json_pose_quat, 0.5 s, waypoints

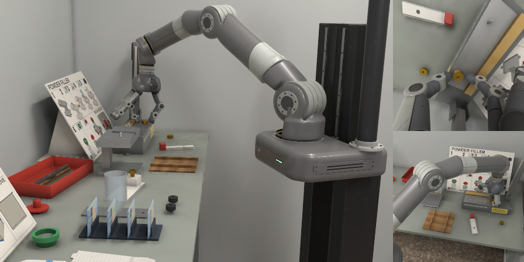R 361 -644 99, 5 1 -100, 100 7 5, 31, tips 0 -28 176, 30 123 158, 0 26 178, -30 120 161. Base. Camera 819 1273 493, -32 -92 -22, -94 33 2
{"arm": {"position": [0.361, -0.644, 0.099], "rotation": [0.017, 0.683, 0.730, 0.020], "gripper": 0.031, "thumb": [0.000, -0.028, 0.176], "index": [0.030, 0.123, 0.158], "middle": [0.000, 0.026, 0.178], "ring": [-0.030, 0.120, 0.161]}, "base": [0.000, 0.000, 0.000]}

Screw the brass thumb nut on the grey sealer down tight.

{"arm": {"position": [0.361, -0.644, 0.098], "rotation": [0.008, 0.265, 0.964, 0.026], "gripper": 0.023, "thumb": [0.000, -0.025, 0.176], "index": [0.030, 0.124, 0.157], "middle": [0.000, 0.022, 0.178], "ring": [-0.030, 0.124, 0.157]}}
